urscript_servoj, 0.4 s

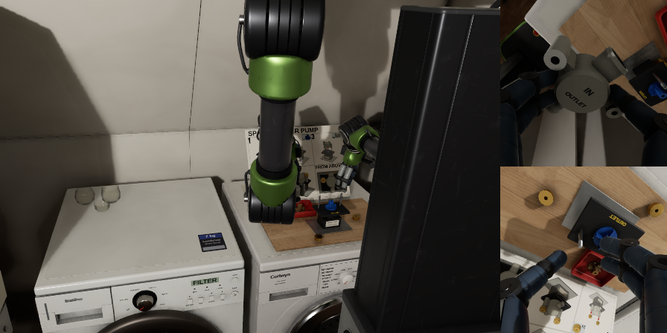R joints -11 14 84 -31 -71 -117, 622 -157 168, 11 10 -99, -70 71 0, 34, tips 0 -26 146, 12 25 147, -12 25 147. L joints -12 8 99 25 -75 157, 533 61 209, -12 -13 -98, 78 -63 -1, 48, tips 0 32 145, 12 -33 147, -12 -33 147. Torso joints 837. Base. Camera -576 375 772, 91 -15 -40, -15 -99 3
servoj([-0.1955, 0.2522, 1.4703, -0.5333, -1.2353, -2.0458]) # right
rq_move(186) # right
set_thumb([0.000, -0.026, 0.146]) # right
set_index([0.012, 0.025, 0.147]) # right
set_middle([-0.012, 0.025, 0.147]) # right
servoj([-0.2056, 0.1455, 1.7324, 0.4364, -1.3162, 2.7415]) # left
rq_move(157) # left
set_thumb([0.000, 0.032, 0.145]) # left
set_index([0.012, -0.033, 0.147]) # left
set_middle([-0.012, -0.033, 0.147]) # left
set_torso([0.837])
set_base([0.000, 0.000, 0.0000])

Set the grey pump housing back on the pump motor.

servoj([-0.0452, 0.0143, 1.6256, -0.8780, -0.9556, -1.4368]) # right
rq_move(184) # right
set_index([0.012, 0.026, 0.147]) # right
set_middle([-0.012, 0.026, 0.146]) # right
servoj([-0.3834, 0.3492, 1.3920, 0.3577, -1.1150, 2.8541]) # left
rq_move(187) # left
set_thumb([0.000, 0.024, 0.144]) # left
set_index([0.012, -0.028, 0.146]) # left
set_middle([-0.012, -0.027, 0.146]) # left
set_base([0.000, 0.000, 0.0005])
